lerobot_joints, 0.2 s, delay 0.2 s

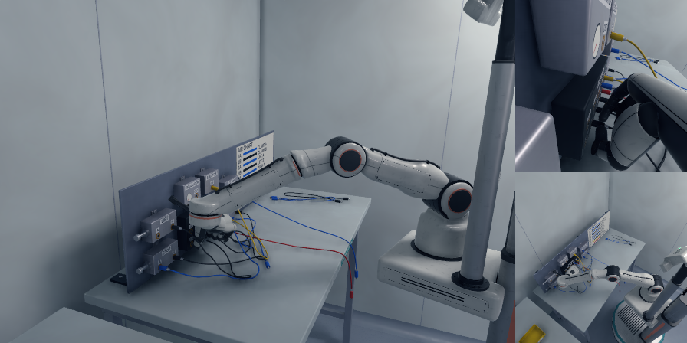R joints -49 63 53 -84 99 122, 705 406 895, 50 -6 -87, 19 -97 17, 0, tips 22 52 154, 26 82 157, 9 64 89, -14 61 79, -31 60 72. Torso joints 517. Base. Camera -225 1230 1471, 62 -74 -26, -77 -64 1
{"j1.pos": -48.9, "j2.pos": 62.9, "j3.pos": 52.9, "j4.pos": -83.8, "j5.pos": 98.7, "j6.pos": 121.6, "grip.pos": 0, "thumb_x.pos": 22.3, "thumb_y.pos": 51.6, "thumb_z.pos": 153.6, "index_x.pos": 25.9, "index_y.pos": 82.5, "index_z.pos": 156.8, "middle_x.pos": 9.1, "middle_y.pos": 64.2, "middle_z.pos": 88.8, "ring_x.pos": -14.3, "ring_y.pos": 61.4, "ring_z.pos": 78.7, "little_x.pos": -31.4, "little_y.pos": 59.8, "little_z.pos": 71.7, "t1.pos": 516.6, "forward.pos": 0.0, "left.pos": 0.0, "turn_left.pos": 0.0}

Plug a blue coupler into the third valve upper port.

{"j1.pos": -50.0, "j2.pos": 57.9, "j3.pos": 59.9, "j4.pos": -83.4, "j5.pos": 98.3, "j6.pos": 124.1, "grip.pos": 8, "thumb_x.pos": 23.3, "thumb_y.pos": 43.6, "thumb_z.pos": 154.6, "index_x.pos": 24.9, "index_y.pos": 90.5, "index_z.pos": 156.8, "middle_x.pos": 9.1, "middle_y.pos": 61.1, "middle_z.pos": 101.9, "ring_x.pos": -14.1, "ring_y.pos": 58.1, "ring_z.pos": 89.9, "little_x.pos": -30.5, "little_y.pos": 57.5, "little_z.pos": 79.4, "t1.pos": 516.5, "forward.pos": -0.2, "left.pos": 0.0, "turn_left.pos": 0.0}
